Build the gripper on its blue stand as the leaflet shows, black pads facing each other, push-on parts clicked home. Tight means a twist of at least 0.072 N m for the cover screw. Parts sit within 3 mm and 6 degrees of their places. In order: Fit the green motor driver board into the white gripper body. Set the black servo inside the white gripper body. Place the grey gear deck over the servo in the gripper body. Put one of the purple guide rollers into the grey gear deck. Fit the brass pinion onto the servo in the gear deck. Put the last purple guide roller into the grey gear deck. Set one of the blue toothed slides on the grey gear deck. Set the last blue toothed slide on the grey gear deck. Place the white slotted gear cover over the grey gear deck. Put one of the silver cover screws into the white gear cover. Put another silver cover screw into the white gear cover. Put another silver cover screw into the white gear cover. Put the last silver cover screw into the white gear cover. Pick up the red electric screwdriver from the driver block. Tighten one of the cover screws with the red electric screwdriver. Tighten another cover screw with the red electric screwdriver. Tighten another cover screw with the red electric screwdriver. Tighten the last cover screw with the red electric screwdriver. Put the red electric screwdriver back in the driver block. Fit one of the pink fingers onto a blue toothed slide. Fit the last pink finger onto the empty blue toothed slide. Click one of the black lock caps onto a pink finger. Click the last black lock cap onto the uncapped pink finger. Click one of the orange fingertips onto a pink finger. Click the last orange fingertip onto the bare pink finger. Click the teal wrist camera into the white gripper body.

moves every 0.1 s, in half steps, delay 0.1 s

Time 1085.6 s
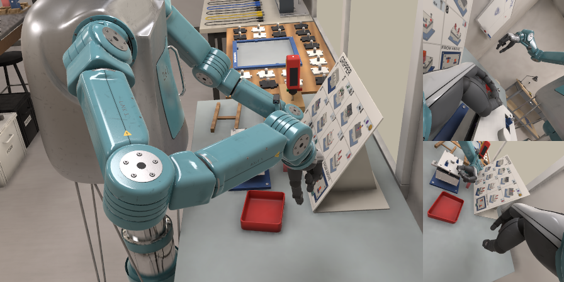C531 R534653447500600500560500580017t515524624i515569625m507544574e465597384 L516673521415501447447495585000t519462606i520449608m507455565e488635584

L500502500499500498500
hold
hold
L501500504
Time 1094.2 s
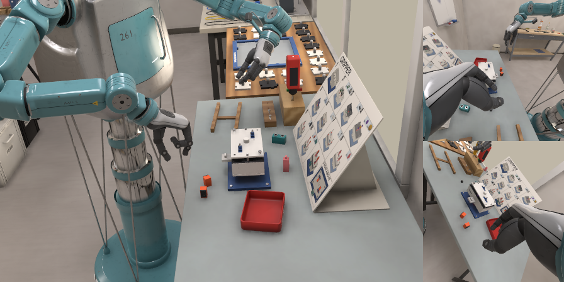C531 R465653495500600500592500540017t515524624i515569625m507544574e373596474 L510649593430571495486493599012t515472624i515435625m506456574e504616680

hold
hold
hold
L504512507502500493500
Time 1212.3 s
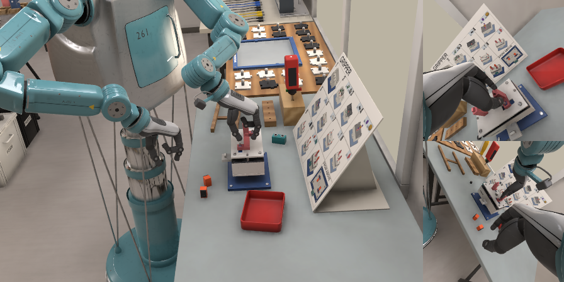C531 R457663505500600501592500539018t515523624i515570625m507544574e372589476 L509665530504600500400504502012t515472624i515435625m506456572e504614600

R522484468500484500500 L501456502500502500500t500502500i500497500m500500502e524466497
R533476452500476500500 L499452511500512500500m500500502e538462509
R542472441500470500500 L499456523500522500500i500498500e550466526
R548466433500466500500 L498470542500530500500e556478547
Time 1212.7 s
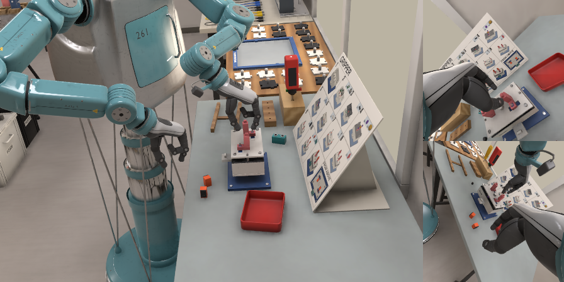C531 R464658496500600501584500554018t515523624i515570625m507544574e377590475 L509655532504600499401505510015t515474624i515432625m506456574e511607602

R550464430500464500500 L499482557502536501500
R548464433500466500500 L498496561502538501500
R544466438499468498500 L496502562500538500500
R537472449498472499500 L496510562500538500500
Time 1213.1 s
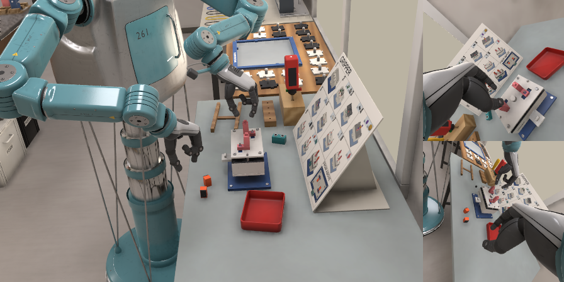C531 R473651481500600501568499573018t515523624i515570625m507544574e390595473 L508653544504600498407505537015t515474624i515432625m506456574e523606617

R531478457498478501500 L497514559501538502500
R523484466498484501500 L497520557501538502500
R518488476498488501500 L498524555501536502500
R509494487 L498528555502536501500
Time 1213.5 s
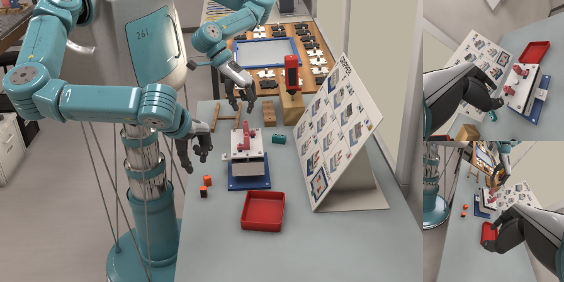C531 R479647473500600501558499582018t515523624i515570625m507544574e401596473 L508657557503600497421504561015t515474624i515432625m506456574e529605634

R503498495500498500500 L498530553502538501500
R500500500 L497532551501538502500
L498536549501538502500
L500538546501538502500
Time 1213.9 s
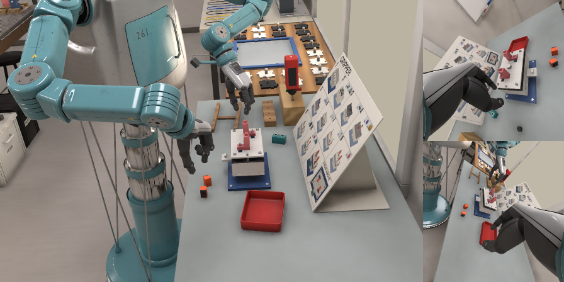C531 R479647473500600501557499582018t515523624i515570625m507544574e401596473 L508664568502600497441503581015t515474624i515432625m506456574e531603651

L499542544502538501500
L498544540502538501500
L499548538501536502500
L500550534501536502500e499486530
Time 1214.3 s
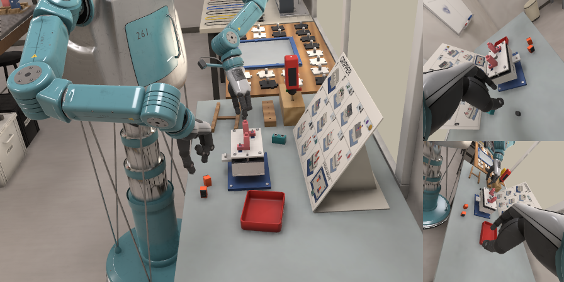C531 R479647473500600501557499582018t515523624i515570625m507544574e401596473 L507674577501600498466502594015t515474624i515432625m506456574e531601663

L501552529502538499500
L501550523502536499500
L499548517502532501500
L499544511502528501500
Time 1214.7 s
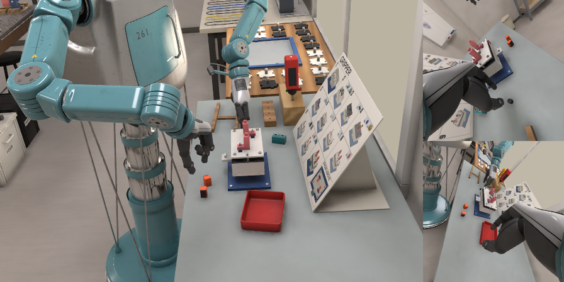C531 R479647473500600501557499582018t515523624i515570625m507544574e401596473 L507685582500600499492501600015t515474624i515432625m506456574e531599664

L500538506500522500500
L501534502500514500500
L500530500
L500518500
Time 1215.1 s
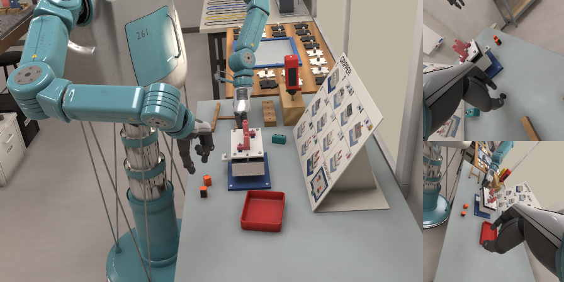C531 R479647473500600501557499582018t515523624i515570625m507544574e401596473 L507692583500600500504500600015t515474624i515432625m506456574e531600662

hold
L500500500500500500500
hold
L500502500
L500512500
L500522500
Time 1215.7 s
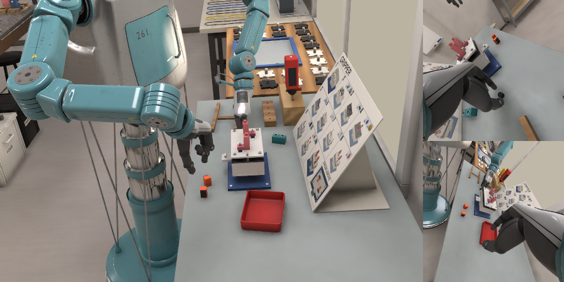C531 R479647473500600501557499582018t515523624i515570625m507544574e401596473 L507693583500600500504500600015t515474624i515432625m506456574e530602661

L500522500
L500516500
L500508500
hold
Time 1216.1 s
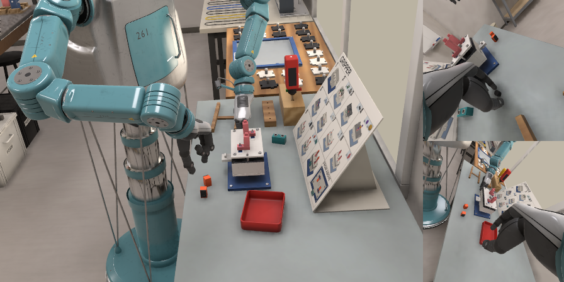C531 R479647473500600501557499582018t515523624i515570625m507544574e401596473 L508697583500600500504500600015t515474624i515432625m506456574e529605661

hold
L500500500
L500498500t501498500i500502500
Lt501496500i500504500
Li500505500
